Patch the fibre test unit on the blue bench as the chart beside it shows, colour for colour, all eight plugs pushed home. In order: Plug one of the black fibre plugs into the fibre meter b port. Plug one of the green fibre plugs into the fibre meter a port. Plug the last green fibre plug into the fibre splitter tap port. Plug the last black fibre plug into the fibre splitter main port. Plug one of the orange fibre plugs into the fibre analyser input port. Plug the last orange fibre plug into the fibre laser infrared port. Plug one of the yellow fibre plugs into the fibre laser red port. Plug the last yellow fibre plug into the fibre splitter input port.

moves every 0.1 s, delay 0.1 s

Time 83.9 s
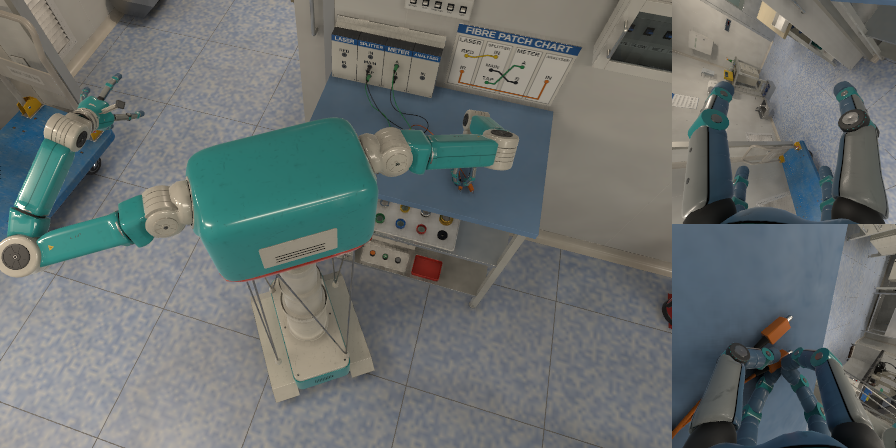C560 R606836476485575436419453464006t500486619i505500615m500505615r487500620e610756450 L356733471510547588591531473126t500573623i573500623m500427623r427500623e328742365

R485475519t500516490i484500489m500485490r525500481
R477473532t500512494i490500494m500491495r519500487
R476479536500504500500e492503525
R479486532500510500500e492502524
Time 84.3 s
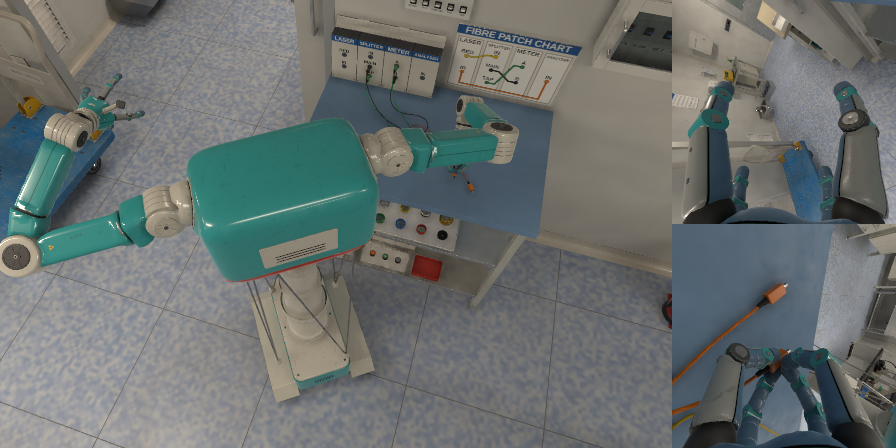C560 R598827488484576437419453466007t500485620i506500616m500505616r487500620e609754457 L356733472510547588591531473126t500573623i573500623m500427623r427500623e327742365

R485491525500514500500e494501516
R489493519501517499500
R491495516502519498500
R491495515503519498500
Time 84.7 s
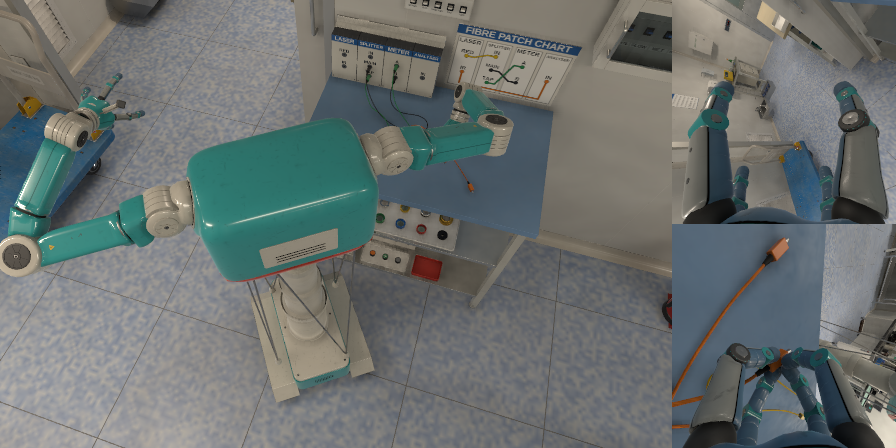C560 R592824498470577443412455486007t500485620i506500617m500505616r488500620e607755461 L356733472510547588591531473126t500573623i573500623m500427623r427500623e327742365

R492495514503518498500
R493495513503518497500
R493496513504518496500
R493496512504518496500r518500489
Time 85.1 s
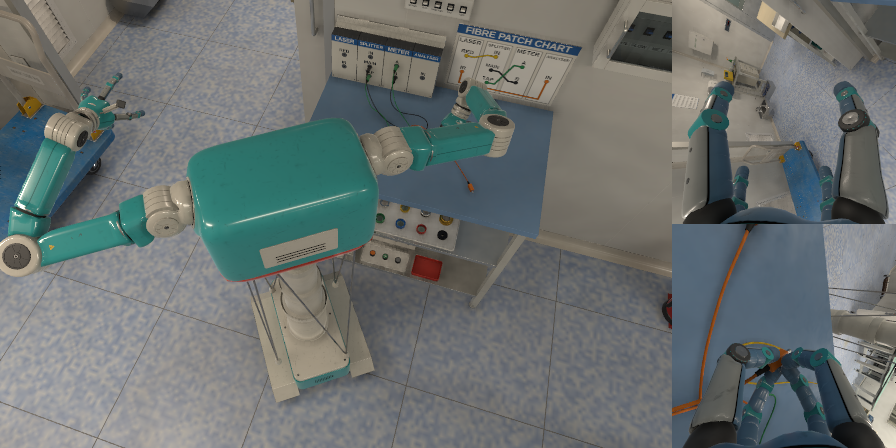C560 R589823504460581457409460508007t500485620i506500617m500505616r488500620e608753459 L356733472510547588591531473126t500573623i573500623m500427623r427500623e327742365

R493496511503517496500
R494495511503517495500
R494495512503518495500
R494496511502518495500
